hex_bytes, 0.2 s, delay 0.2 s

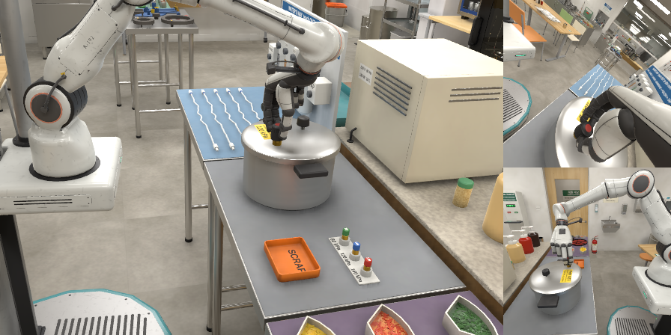R 96 513 1218, 0 100 0, -38 0 92, 30, tips 21 40 177, 34 92 178, 8 91 179, -14 61 79, -31 60 72. Base. Camera 735, 2 46 89, 100 -5 0

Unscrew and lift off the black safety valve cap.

7FC8017FB7FE7FFC88A4F8067D97FD7FA83A7FD80084A7F28037E68537FD7EA844800800800
